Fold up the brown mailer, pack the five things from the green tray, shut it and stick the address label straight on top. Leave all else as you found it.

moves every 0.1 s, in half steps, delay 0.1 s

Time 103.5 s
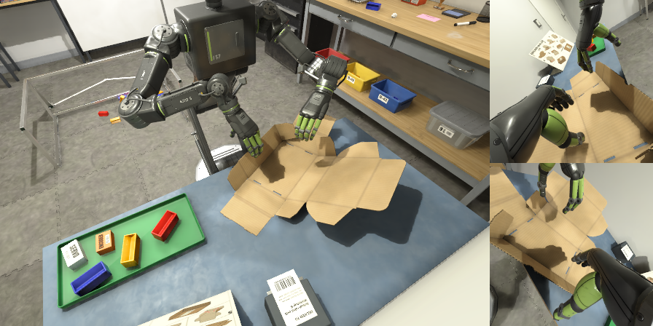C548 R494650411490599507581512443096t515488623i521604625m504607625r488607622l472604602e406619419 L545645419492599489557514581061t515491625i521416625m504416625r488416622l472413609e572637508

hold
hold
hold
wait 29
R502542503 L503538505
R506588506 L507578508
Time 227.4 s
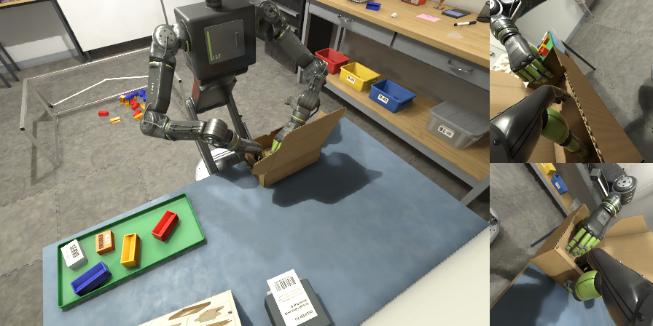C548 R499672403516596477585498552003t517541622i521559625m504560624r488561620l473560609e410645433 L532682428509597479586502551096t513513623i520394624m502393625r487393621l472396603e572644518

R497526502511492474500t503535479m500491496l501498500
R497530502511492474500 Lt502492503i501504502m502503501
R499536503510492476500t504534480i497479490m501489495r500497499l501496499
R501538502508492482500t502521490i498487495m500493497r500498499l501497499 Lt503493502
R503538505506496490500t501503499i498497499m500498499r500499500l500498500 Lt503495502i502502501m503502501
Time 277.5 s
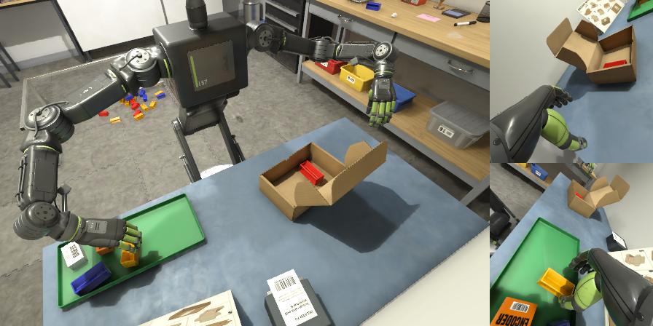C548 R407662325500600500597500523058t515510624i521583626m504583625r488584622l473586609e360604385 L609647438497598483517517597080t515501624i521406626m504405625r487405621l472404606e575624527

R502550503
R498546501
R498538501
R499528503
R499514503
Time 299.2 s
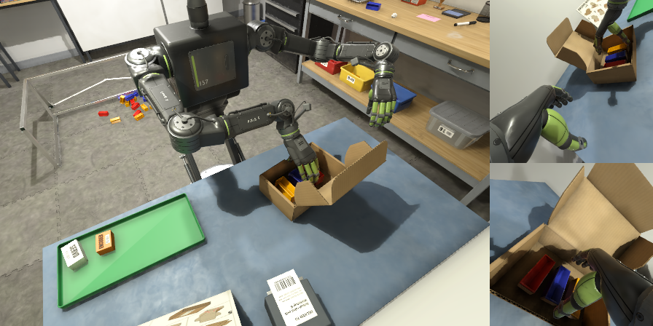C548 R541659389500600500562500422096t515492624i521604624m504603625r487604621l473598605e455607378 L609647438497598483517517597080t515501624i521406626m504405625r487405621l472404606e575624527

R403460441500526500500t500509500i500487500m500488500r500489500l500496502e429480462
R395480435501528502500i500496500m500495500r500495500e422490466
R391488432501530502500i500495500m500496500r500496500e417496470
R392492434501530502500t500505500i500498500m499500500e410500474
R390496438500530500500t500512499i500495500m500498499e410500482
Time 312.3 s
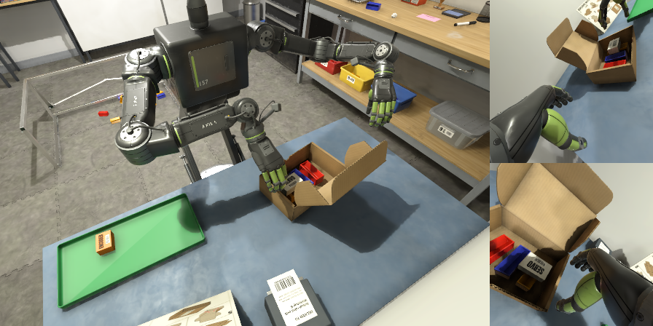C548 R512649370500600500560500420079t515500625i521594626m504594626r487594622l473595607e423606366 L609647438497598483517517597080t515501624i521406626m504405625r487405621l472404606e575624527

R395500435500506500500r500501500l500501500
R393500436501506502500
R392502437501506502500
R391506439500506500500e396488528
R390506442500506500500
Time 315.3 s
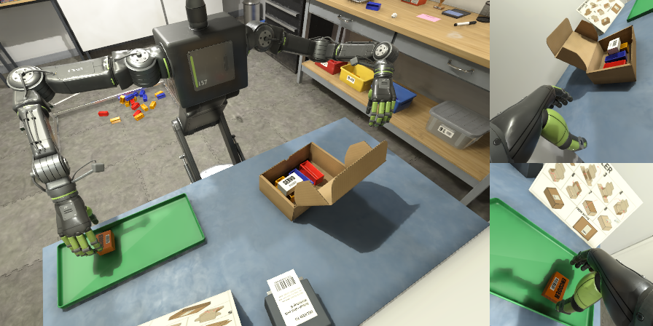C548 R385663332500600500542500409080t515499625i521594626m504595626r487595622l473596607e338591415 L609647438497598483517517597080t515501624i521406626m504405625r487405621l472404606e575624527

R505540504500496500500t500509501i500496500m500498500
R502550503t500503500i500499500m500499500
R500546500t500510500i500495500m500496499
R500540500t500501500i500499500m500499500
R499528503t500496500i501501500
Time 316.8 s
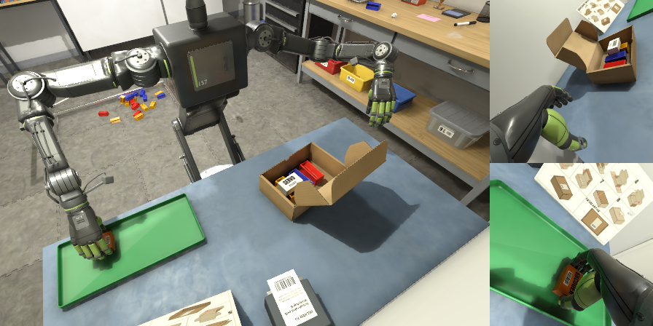C548 R385677332500600500543500410059t515509625i521583626m504582625r487581622l473581609e341593410 L609647438497598483517517597080t515501624i521406626m504405625r487405621l472404606e575624527

Rt501521497i500490499m500494499r500497499
Rr500496499
Rt500521497i500486499m500490499l499496500
hold
hold
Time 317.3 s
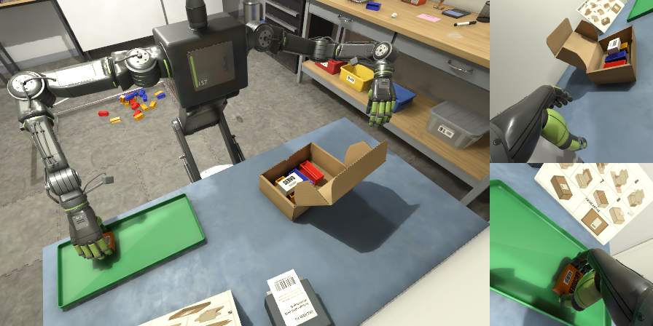C548 R385677332500600500543500410054t516512624i521582625m504581625r487580621l472578609e341593410 L609647438497598483517517597080t515501624i521406626m504405625r487405621l472404606e575624527

Rt499522497r501496500
R500494500
R500480500
R500460500
R503424501
R511398503500496500500
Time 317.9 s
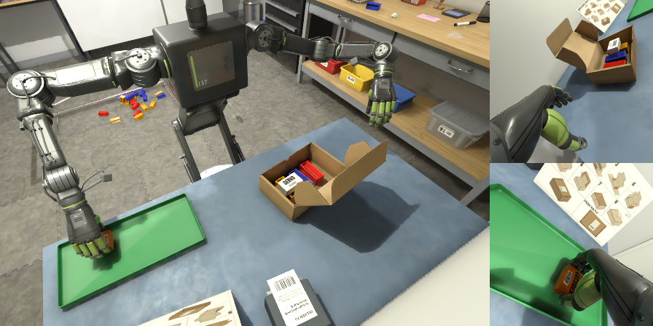C548 R385673332500600500543500410054t515512625i521581625m504580625r488579622l472577609e340592411 L609647438497598483517517597080t515501624i521406626m504405625r487405621l472404606e575624527

R543408511500488500500
R579434518500478500500
R603464521500472500500
R613484522500470500500
R616492523502468499500
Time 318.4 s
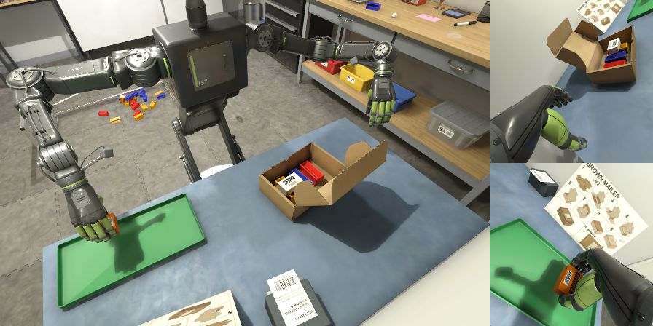C548 R400654336500600499556500417054t515511625i521581625m504580625r488579622l472577609e340591412 L609647438497598483517517597080t515501624i521406626m504405625r487405621l472404606e575624527

R617492525502468499500
R615492526502468499500
R615492526499468498500
R615490526499468498500e549520432
R614490528499468498500
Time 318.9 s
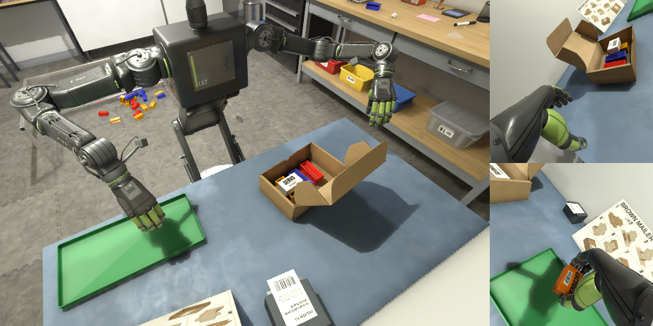C548 R431652342500600500578500437054t515511625i521581625m504580625r488579622l472577609e349597397 L609647438497598483517517597080t515501624i521406626m504405625r487405621l472404606e575624527

R613490531500468500500
R611492539502468499500
R608490546501466497500
R604490552499466498500e578510447
R604490552499466498500e582504450
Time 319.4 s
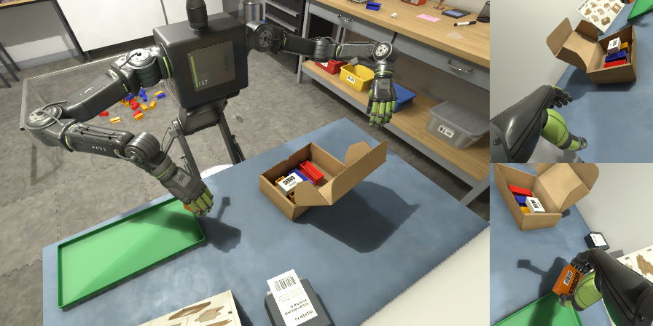C548 R462650352500600500593500464054t515511625i521581625m504580625r488579622l472577609e366602379 L609647438497598483517517597080t515501624i521406626m504405625r487405621l472404606e575624527

R605490549499466498500
R607494544500466500500
R609494540500468500500
R611496539501468497500
R610498537501468497500
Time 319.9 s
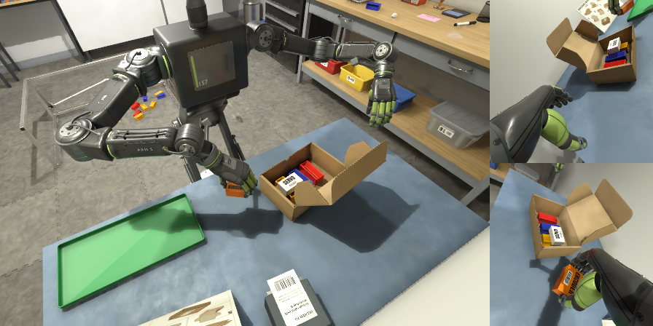C548 R491649364499600500600501495054t515511625i521581625m504580625r488579622l472577609e392604368 L609647438497598483517517597080t515501624i521406626m504405625r487405621l472404606e575624527

R607500544499466498500t498523496
R603500550499466498500e614504499
R598500558499466498500e611500507
R595502564499466498500e614504517
R592504568499466498500e613508526
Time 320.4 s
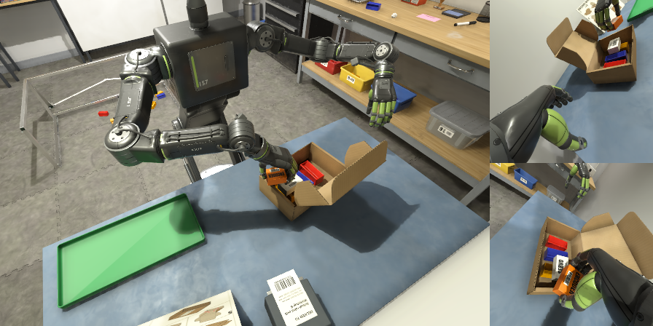C548 R521649377500600500596500526054t514511624i521581625m504580625r488579622l472577609e423606366 L609647438497598483517517597080t515501624i521406626m504405625r487405621l472404606e575624527

R593506569501464497500t501523497i500489499r500496499e612508536
R593506569501464497500
R589512565500466500500
R574538551500474500500e595506559
R553566530501482497500e570516552
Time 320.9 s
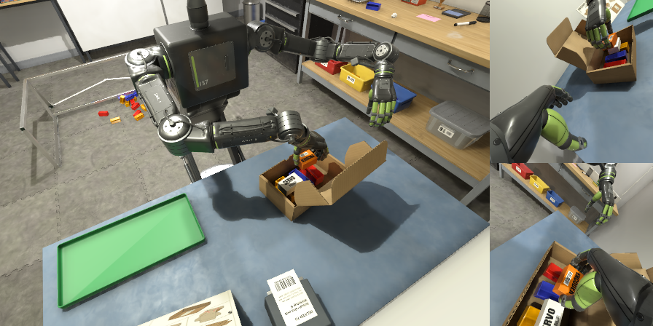C548 R546652395499600500583501556054t514511624i521581626m504580625r487579622l472577609e454608378 L609647438497598483517517597080t515501624i521406626m504405625r487405621l472404606e575624527

R526568511
R504554503499498498500
R496536500
R496522500t501517498i500492499m501494499r500498500
Rt500506500i500497500m500498500r500499500
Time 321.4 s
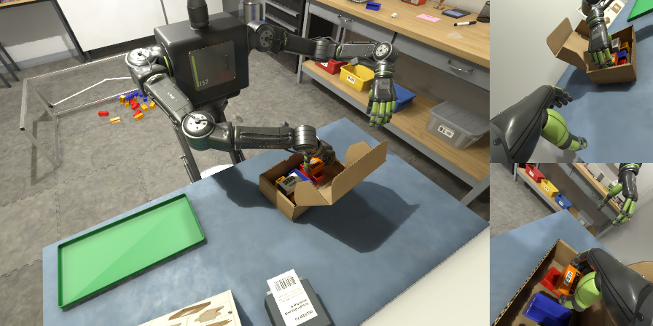C548 R554667398500600500578500563054t514511624i521581626m504580625r487579621l472577609e463614386 L609647438497598483517517597080t515501624i521406626m504405625r487405621l472404606e575624527

R498500501t500499500i500501500m500501500r500501500l500501500
Rt500497500i500503500m500503500r500503500l500504500
Rt500496500i500505500m500505500r500505500l500506500
Rt500492500i500510500m500511500r500510500l500515499
Rt500495500i500507500m500511500l500512499
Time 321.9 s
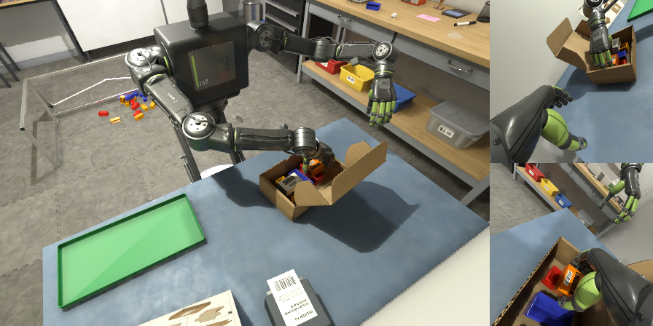C548 R554668398500600500578500563061t514507625i521584626m504582625r487583622l472581609e463615386 L609647438497598483517517597080t515501624i521406626m504405625r487405621l472404606e575624527

Ri500503500m500510500
Rm500506499
Rt501501500
Rm500502499
Rm500501500l500499500
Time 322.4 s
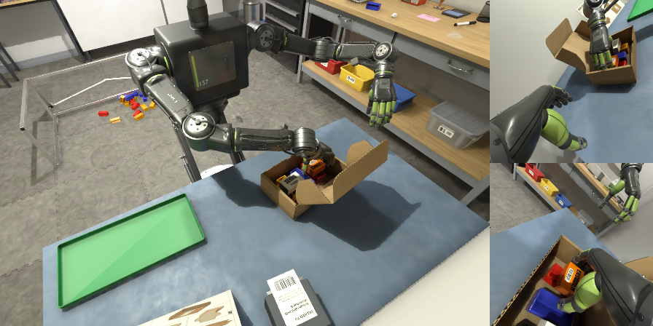C548 R554669398500600500578500563074t515503625i521591626m504594625r487591622l472593608e463615386 L609647438497598483517517597080t515501624i521406626m504405625r487405621l472404606e575624527

Rm500499500
Rl501499501
Rm500498500l501499501
R496496500
R494496501m500498501l500501500
hold
Rm500499500
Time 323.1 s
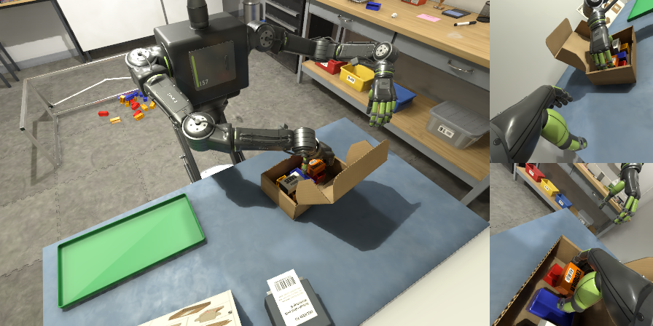C548 R554668399500600500578500563073t515503625i521591626m504592625r487591622l473591608e463615386 L609647438497598483517517597080t515501624i521406626m504405625r487405621l472404606e575624527

hold
hold
R496474500 Lt500495501i500501500m500501500r500503500l500503501
R493446499500502500500 Lt501481501i500508501m500505500
R480422493503510498500 Lt500492501i500503501m500502500l500502501
R461416483508524498500t500493500i500506500m500507500r500507500l499507497e449460453 L497492495498498501500t501480498i500510500m500506499r500501500
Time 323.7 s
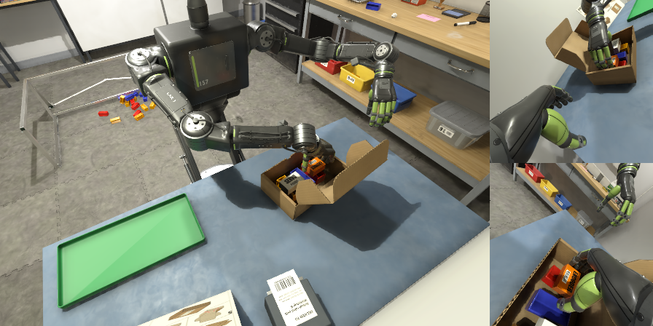C548 R554663398500600500578500563072t515503625i521591626m504591625r487591622l473591608e462612384 L609647438497598483517517597071t515494625i521409626m504407625r487407621l472406607e575624527

R433442457516544496500t500484498i500515498m500516500r500513500l499510495e408476437 L493464463495484503500t499510499i500498499m501500500
R410478436522562495500m500514500e370498435 L490434428490470506500m500499500
R399498426526570493500r500508500l500507497e358506446 L490418412486464508500
R399500426527572492500i500502500r500505500l499506497 L491418409484462509500
R401500429528572493500l499505497 L492418411484462509500
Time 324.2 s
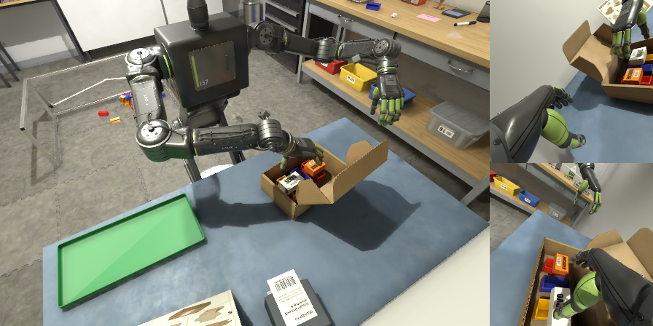C548 R536651386508599513597489523096t515488623i521605624m504606625r487604622l473599605e434607369 L608636425496597476499524597073t515496625i521410626m504409625r487408621l472407608e578622521

R402500431528572493500 L492418411483462507500
R401498429526572493500 L492418411483462507500
R400498427526572493500 L491418409484462509500
R401502429528572493500 L490418407486462508500
R409508431527566492500e413506525 L488422408486462508500
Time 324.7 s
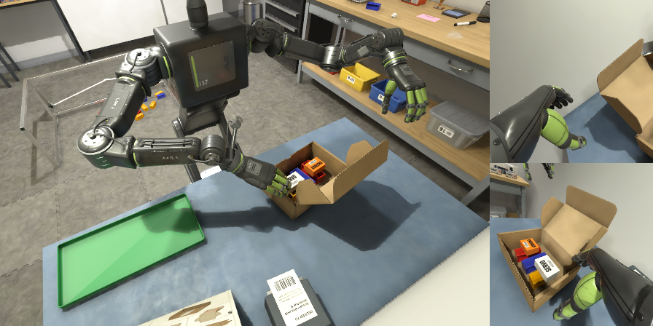C548 R510651367530592525588484454096t515488623i521606624m504606625r487607622l473601604e398609367 L607614400500593462464535586074t515498625i521409625m504409625r487408621l472407608e582621500

R455526440524534486500 L478440414489470504500
R502546451522500481500 L467458420492480502500
R530556458516484480500e530546501 L464476426495488503500
R539546467509478479500e546576509 L462488436
R542542477505474481500e560592517 L459494447
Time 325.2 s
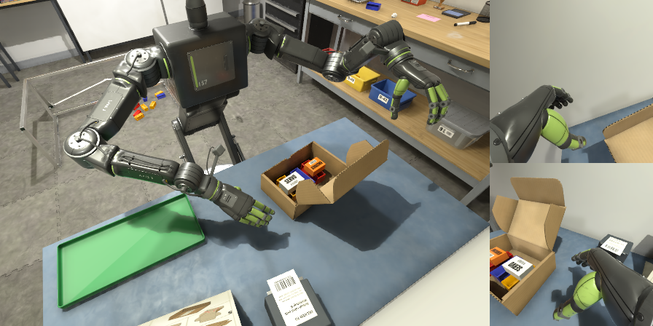C548 R503659352547580536573487433096t515487623i521606624m504606625r487607622l473601604e390615371 L601600377505589455444540572074t515498625i521409625m504409625r487408621l472407608e580617474

R540538482505474481500e573592524 L459494452
R529528491503480485500e562568521 L451494440
R512514498 L437496420
R500500500499498498500 L425496407
L421494402
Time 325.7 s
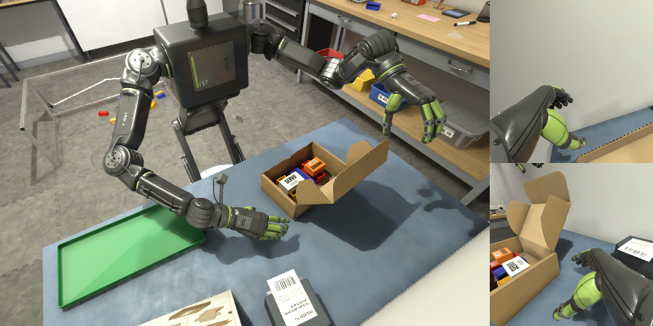C548 R512668348549572549582480447096t515487623i521606624m504606625r487607622l473601604e403634375 L589600359505589455443540572074t515498625i521409625m504409625r487408621l472407608e573614459

L428508412499498498500
L441534427
L463538454
R502498503 L486518483
hold
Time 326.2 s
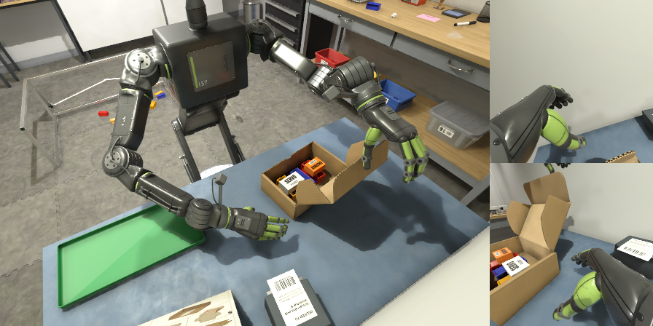C548 R511668347549572549582480447096t515487623i521606624m504606625r487607622l473602604e403633375 L572605337505589455443540572074t515498625i521409625m504409625r487408621l472407608e561612442

hold
hold
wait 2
R501498502
L502496503
hold
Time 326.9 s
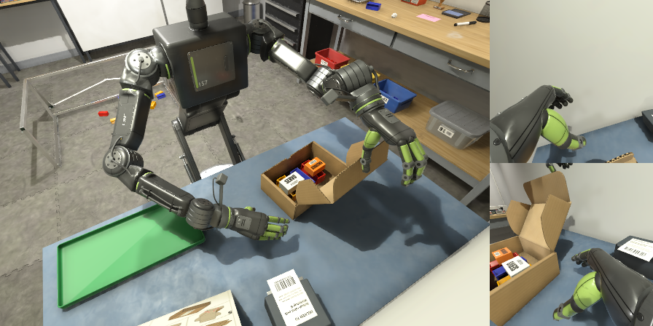C548 R512668347549572549582480447096t515487623i521606624m504606625r487607622l473602604e403634375 L572605337506589454443540572074t515498625i521409625m504409625r487408621l472407608e560613442

hold
hold
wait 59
R525514516 L493516508
R545530528500502500500 L484530516501502502500
R537524525 L475528532
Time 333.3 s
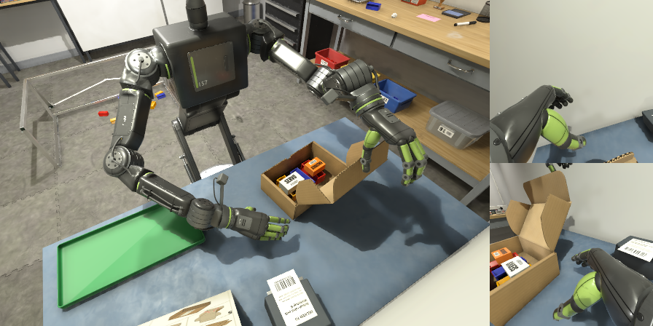C548 R513669348550572548582480447096t515487623i521606624m504606625r487607622l472603603e405634375 L571606337506589454443540572074t515498625i521409625m504409625r487408621l472407608e561614443

L464514550504500503500
L457502558507500505500
L454496557508500507500
L454498557511500508500e509504511
L456504557511500508500
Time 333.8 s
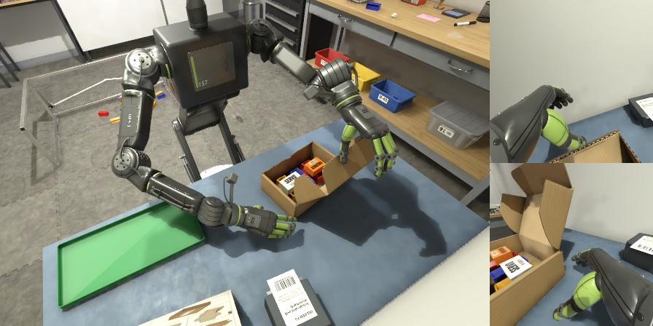C548 R518672351550572548582480446096t515487623i521606624m504606625r487607622l472603603e408636376 L562610349502591458442536573074t515498625i521409625m504409625r487408621l472407608e563621448

R501498502 L458508556512500509500
R504498503 L458514556512500509500
R513502511 L458518556512502509500t501501499
R525506520 L458524553514502508500
R532508525 L462528551516500512500t501502500
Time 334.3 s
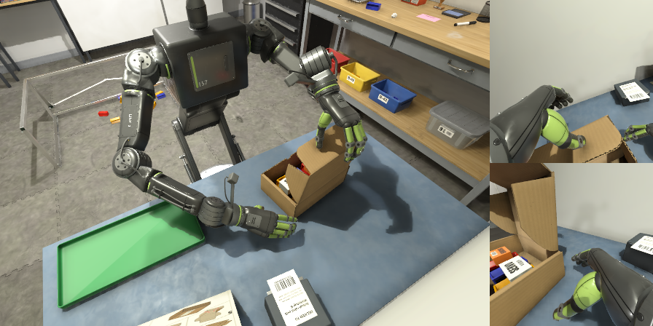C548 R519673352550572548582480446096t515487623i521606624m504606625r487607622l472603603e409636376 L550613364495594467440523576073t515497624i521409625m504409625r487408621l472407608e564624451

R533506523 L464534547519500514500
R532504521 L465540544523500517500e498510505
R528506521 L468544541525500520500e511498512
R515504519 L471548539525500520500e520490519
R501500513 L472546536524500519500e522488520
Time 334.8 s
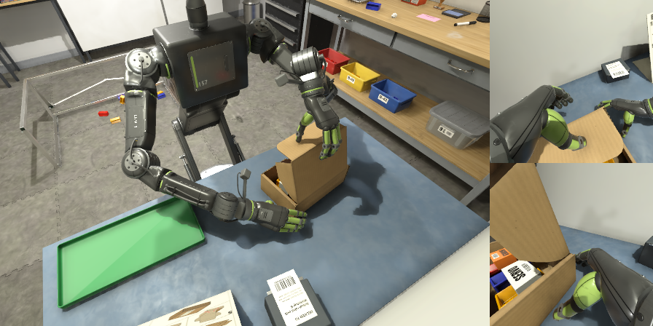C548 R528675357550572548582480446096t515487623i521606624m504606625r487607622l472603603e415638377 L540623377481597485438500578075t515499624i521409625m504409625r487408621l472407608e564627453

L475530532518500513500e520486516
R496498505 L478514530512500509500t499500500e516486512
L482506526t499499500e513488511
L485510522e513494516
L491520512492500493500e517496523
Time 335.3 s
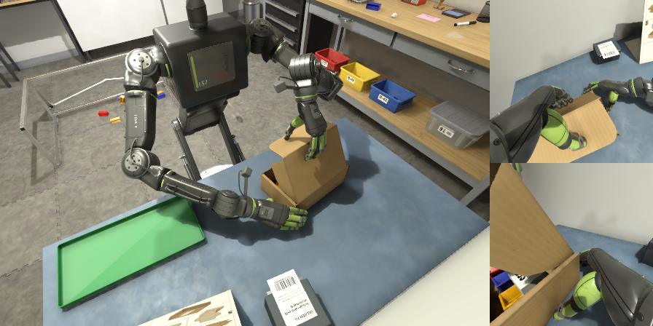C548 R528676359550572548582480446096t515487623i521606624m504606625r487607622l472603603e415638377 L533631386470595499439482577075t515499624i521409625m504409625r487408621l472407608e569624458

L499528503483500486500e519498531
L504532495484500488500e513506527
L506532494491500491500t499498500
L507532492495500496500
L508532489
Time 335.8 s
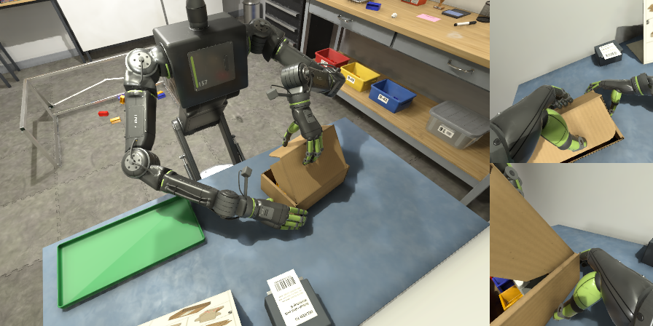C548 R528676359550572548582480446096t515487623i521606624m504606625r487607622l472603603e415638377 L533638386478597489438494578076t515500624i521409625m504409625r487408621l472407608e572625464

L507534492t499496500
L505532497495500496500t499494500
L498532505485500490500
L492530511480500484500t499494501
L492520511484500488500
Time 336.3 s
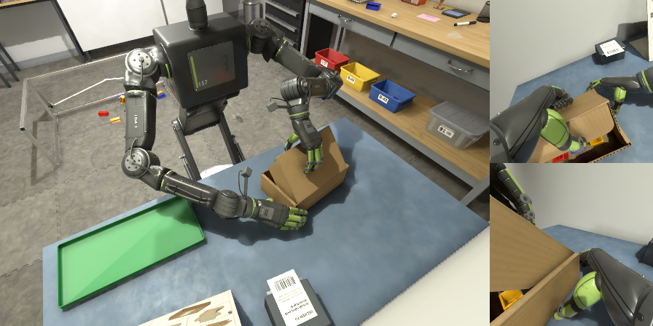C548 R528676359550572548582480446096t515487623i521606624m504606625r487607622l472603603e415638377 L535647384481597485438500578076t515499624i521409625m504408625r487408621l472407608e572629468

Ri499500500 Lt499494501
Lm500501500
hold
hold
Ri501499500
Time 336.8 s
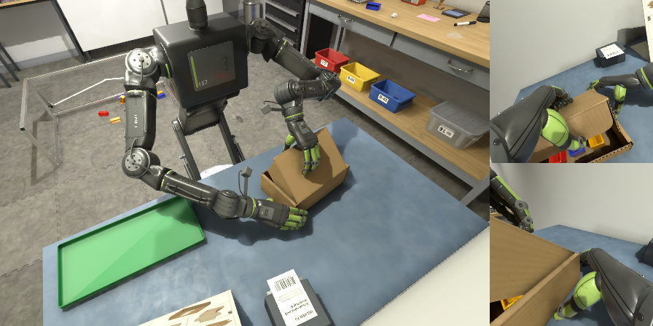C548 R528676359550572548582480446096t515487623i520606624m504606625r487607622l472603603e415638377 L534649385486597478438509578075t515498624i521409625m504408625r487408621l472407608e572632471

hold
Ri501500500 Lt499494501r500501500
Ri500501500 L499504503496500497500m501502501
L497512506490500490500t499494500
L494518510483500486500r500501501
L492520511482500487500t500496500i500502500m500501500r500506500l500505502
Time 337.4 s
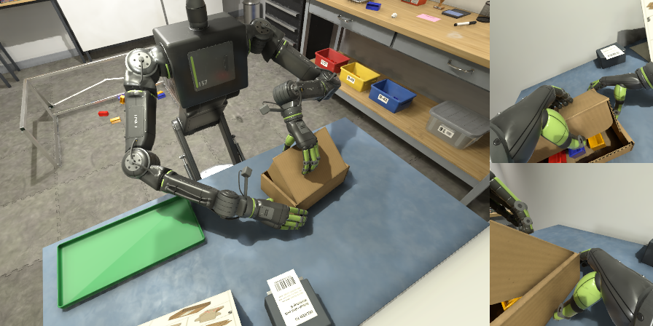C548 R528676359550572548582480446096t515487623i521606624m504606625r487607622l472603603e415638377 L533650386489596475439513578074t515497625i521409625m505409626r487408621l472407608e572633472

L492522511483500486500t500493500i500505500m499503499r500501500
L493522508483500486500t500495500i500503500m499502499
L493516508490500490500t500497500i500501500m500501500l500500499
L493508508502498499500t500501500i500498500m501500501l500497499
R479490487500502500500 L492504507512496505500t500501500i500498500m500500501r500500501l500496499
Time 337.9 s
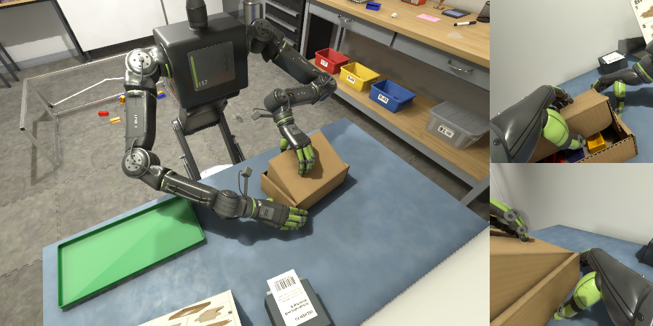C548 R528676359550572548582480446096t515487623i521606624m504606625r487607622l472603603e415638377 L532655387500592461442532575071t515496624i521411625m504408625r487408621l472412610e571638478

R440476458497508504500i500499500e451476486 L492502507516498505500t500502500i500496500m500499500r500499500l499494498
R423466447497516506500e430454477 L490500508515498503500t500499500i500498500l500497499
R439466468496524509500e434436472 L492500507511498503500t500500501i500497500m500499500r500499500l500496499
R459472493495526512500i500501500e450434475 L494500506509498504500t500508500i500490500m500493501r500492500l500491496
R469472501495528512500e460450486 L497500506507500505500t500508499i500490499m500492500r500491500
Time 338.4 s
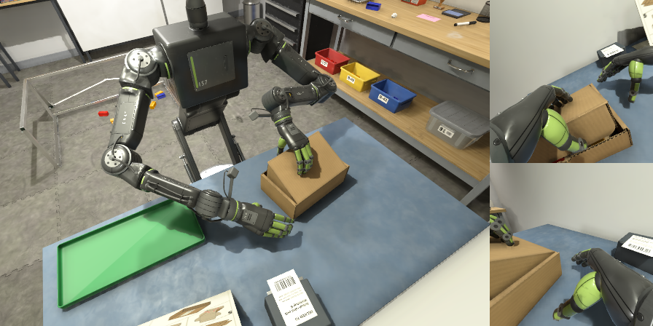C548 R515670350552575541576482437096t515487623i521605624m504606625r487607622l472603603e402629373 L531655389499595470440523576085t515503624i521406625m505402625r487403621l472406608e570637474

R471472502497528511500e467476498 L497500504506500503500i500494499m499493500r500493500
R469472501497528511500t500504502i500498501m500498500r500497500l500498501e469496506 L497500504506500503500i500499499m499495499r500496500l500496498
R462464501494538515500t500518502i500488501m500488500r500488500l500490505e469506510 L494498506509500504500t500502500i500496499m499495500l500497498
R451454502490552519500i500489501m500488500l500490505e476498506 L493500508515498506500m499497499
R450444496484558520500t500512500i500488500m500488500r500489500l500489504 L493502508519498510500i500497499r500501500
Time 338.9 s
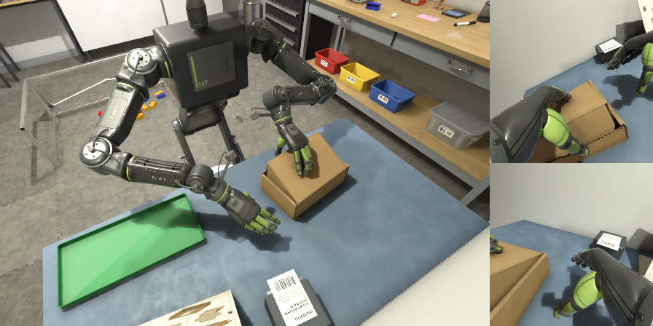C548 R506663350551583523557487419092t515494624i521601625m504602625r487602622l473598606e392623372 L530656390496597477439516577096t515512623i521396625m504391625r487392621l472397603e569637472

R472440465465540519500t500510500i500489500m500488500r500489500l500489502 L496512505531500519500m500502500r500503501e496488477
R502442433445514521500t500512500i500488500m500488500r500488500l500487501 L497520504540500526500m500503501e495488475
R531456407435486520500t500513500i500489500m500488500r500489500l500489500 L500514500529500518500m500505501r500503501
R550472397431468516500t500510500i500488500m500488500r500488500l500492500 L504498503511504508500t500495502i500505502m500510502r500506500l500506503
R554488399430476509500t500499500i500499500m500499500r500493500l500499500 L519464510503520501500t500489502i500512502m500515502r500512500l500509504
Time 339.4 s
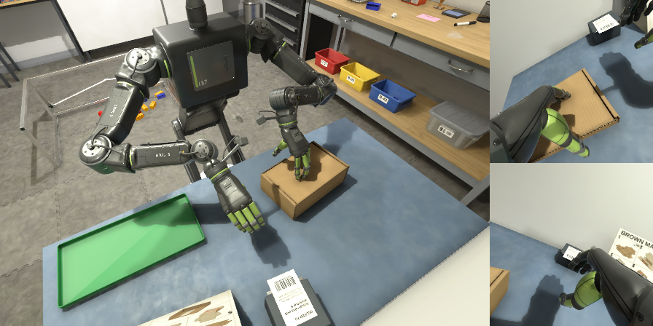C548 R502650335540589478540461417050t515516625i521581626m504582625r487583622l473578610e396620370 L528658392482598501438488578096t515512623i521394624m504388624r487394622l473399604e568634466

R549506411433498503500t500507498i500495499m500498499r500493500l500498500e559546508 L540432519501538497500t500490501i500511501r500511500l499505502
R537530443447530491500t500501500i500498500m500499500e579582527 L565440526500558496500t500489500i500510499m500512500r500510500l500503501
R523544471462554477500t500509498i500493499m500495499e594600546 L580470533499574494500i500502499m500504500r500504500
R511536491478544478500t500500501i500497500m500496500 L589488537499582494500i500503500m500505500r500503500
R503514501491520489500t500503500m500499500 L592490538498586492500t500506499i500503500m500502500l499498499
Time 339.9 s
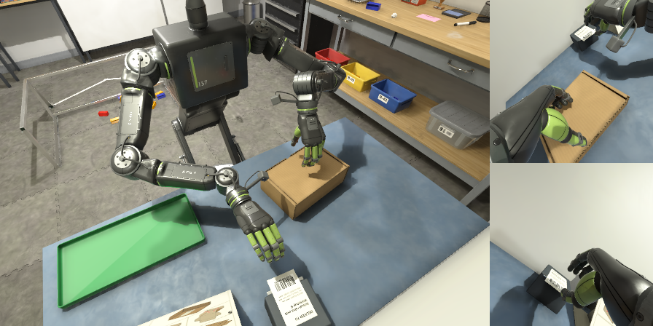C548 R513652313533566433533425443036t515523624i521573625m504575625r487572622l473574610e413634375 L541648397487599509474488596074t515497626i521409625m504407625r488409622l473411609e578625478

Rt501510498i500495499m500498500 L591490536498588492500t500490501i500510501m500508500
Rt500498500i500500501m500498500 L591492536500590491500t500496500i500502500m500501500
Ri500501501 L591492536500590491500t501481499i500507500m500503500
Rt499493501 L589492537498588492500t500504499i500495500m500499500
Ri500501500 L558494527499560494500m500499500
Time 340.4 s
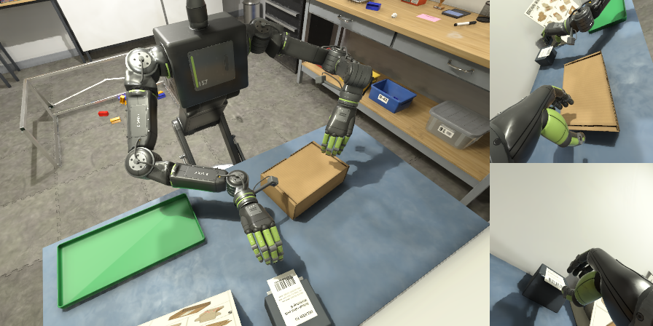C548 R513654313530562427524421443031t515525624i521570626m504571625r487572622l473574610e417638377 L567647407504599512551487585061t515489625i521415626m504411626r488410622l473412610e583618491

L520496512498526497500
hold
Lt500501500
R498498501
hold
